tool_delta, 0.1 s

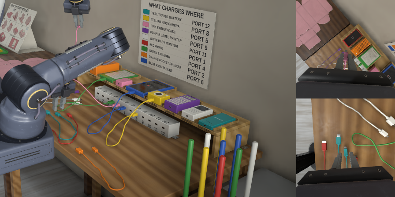R -346 654 1570, -18 97 18, 71 0 70, 24. L -303 354 1864, 3 93 37, 100 0 -9, 12. Base. Camera 696, 2 35 94, 100 -5 0

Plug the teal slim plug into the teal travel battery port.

R498501520500500500500 L500500500500500500488 B500500500
